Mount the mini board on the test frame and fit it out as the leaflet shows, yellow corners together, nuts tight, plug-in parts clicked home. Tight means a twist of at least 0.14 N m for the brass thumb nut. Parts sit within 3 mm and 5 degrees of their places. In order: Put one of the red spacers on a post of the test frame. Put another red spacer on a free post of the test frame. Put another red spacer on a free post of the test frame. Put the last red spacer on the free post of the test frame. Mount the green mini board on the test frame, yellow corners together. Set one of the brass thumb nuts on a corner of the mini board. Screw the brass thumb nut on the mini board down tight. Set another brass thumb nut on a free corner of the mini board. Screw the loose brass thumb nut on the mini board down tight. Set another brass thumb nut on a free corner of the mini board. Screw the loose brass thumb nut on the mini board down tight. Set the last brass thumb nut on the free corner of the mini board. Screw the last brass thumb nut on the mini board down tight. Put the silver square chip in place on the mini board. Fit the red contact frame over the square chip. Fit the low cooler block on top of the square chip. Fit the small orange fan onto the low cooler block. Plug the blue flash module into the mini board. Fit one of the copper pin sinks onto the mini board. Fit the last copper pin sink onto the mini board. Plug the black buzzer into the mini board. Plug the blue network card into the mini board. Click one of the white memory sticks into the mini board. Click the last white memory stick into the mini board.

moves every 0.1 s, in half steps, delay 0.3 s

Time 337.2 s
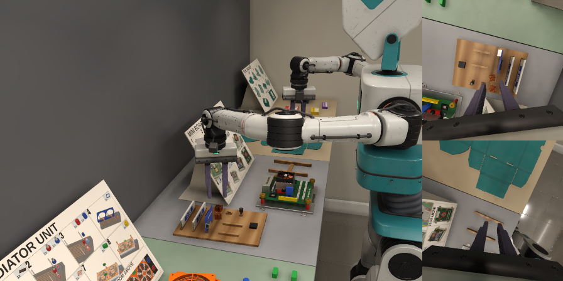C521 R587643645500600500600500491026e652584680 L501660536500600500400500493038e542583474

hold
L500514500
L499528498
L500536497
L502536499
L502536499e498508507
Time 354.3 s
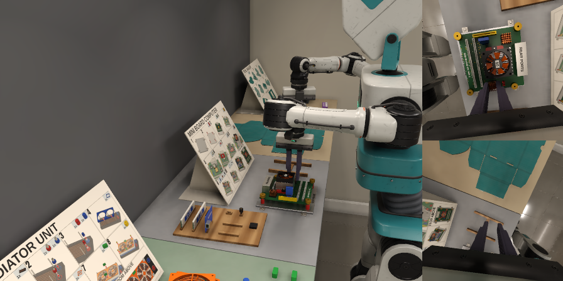C521 R587643645500600500600500491026e652584680 L572672585500600502405500531021e546586515

L500500500
hold
hold
hold
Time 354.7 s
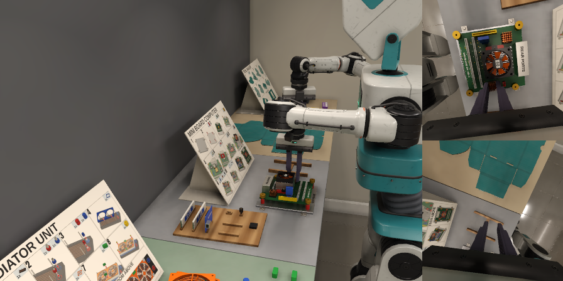C521 R587643645500600500600500491026e652584680 L572672585500600502405500531021e546587516

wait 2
L499504498
L499510498
L500514500
L500518500
L499522498
L499526498
L500526500
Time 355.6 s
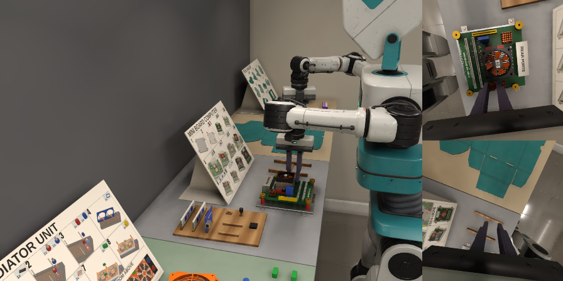C521 R587643645500600500600500491026e652584680 L572672585500600502405499531021e546587516

hold
hold
L500520500
L500514500
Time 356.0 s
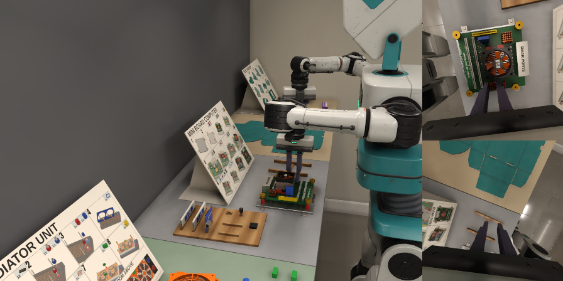C521 R587643644500600500600500491026e652584680 L572673585500600502405499531021e546587516

L500508500
L500502500
hold
L500500500
hold
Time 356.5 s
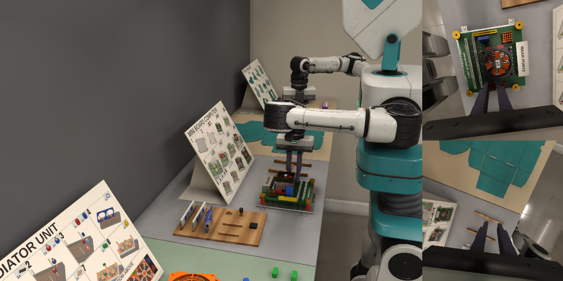C521 R587643645500600500600500491026e652584680 L572673585500600502405500531021e546587516

hold
L500500500502500499510
L500500500502500499508
hold
hold
L500500500500500500500
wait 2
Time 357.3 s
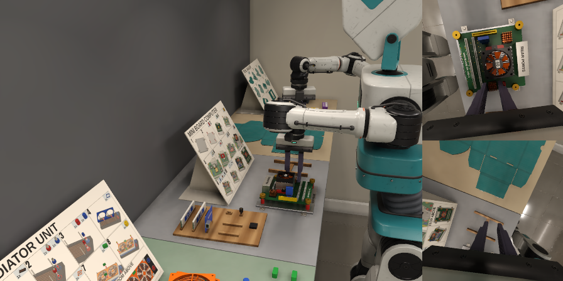C521 R587643645500600500600500491026e652584680 L572673585500600502405500531029e546587515

hold
hold
L500478500
L499454498
L496430498
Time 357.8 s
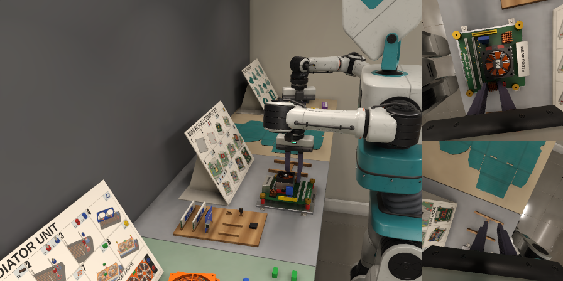C521 R587643645500600500600500491026e652584680 L572673585500600502405500531029e546587515

L491418492e497454481
L470430471e492458460
L447452451e486474438
L432482440499498498500e485490428
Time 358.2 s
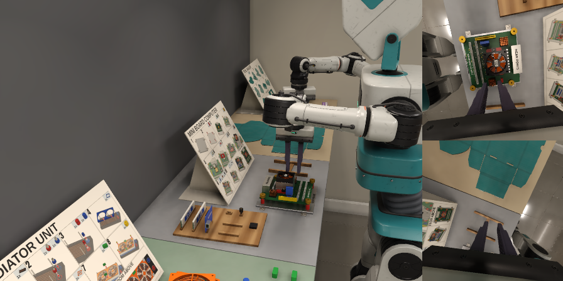C521 R587643645500600500600500491026e652584680 L571658584500600502405500531029e545580513

L425506435
L426516432
L426518432498498501500
L424518434
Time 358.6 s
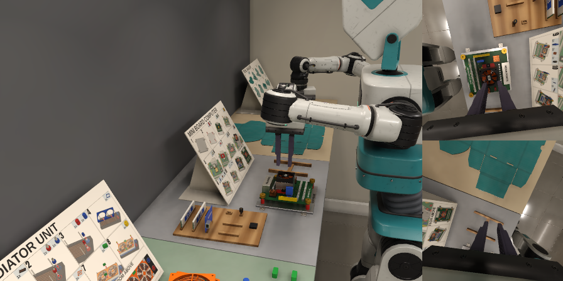C521 R587643645500600500600500491026e652584680 L557653571501600502405500531029e542577497

L424518434498498501500
L426516432497498500500e506504439
L426516432
L427516437498498501500
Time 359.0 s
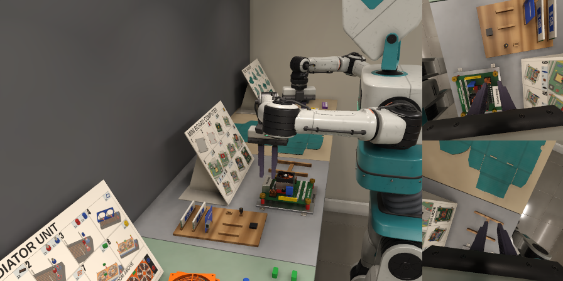C521 R587643645500600500600500491026e652584680 L540657556500600502404500529029e542580481

L432520440
L448530455
L468542472
L485540486
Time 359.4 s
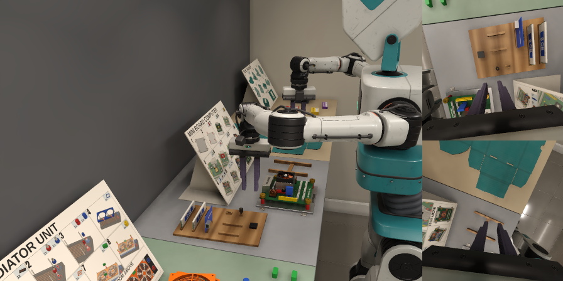C521 R587643645500600500600500491026e652585680 L525661542501600500404501528029e543582470

L493530495
L498516501
hold
hold
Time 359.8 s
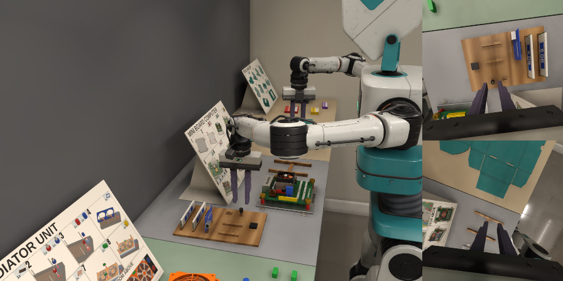C521 R587643645500600500600500491026e652585680 L520669538501600500404500528029e544587468

hold
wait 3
L502516499500498500500e500498500
L502530499
L500534500498498501500
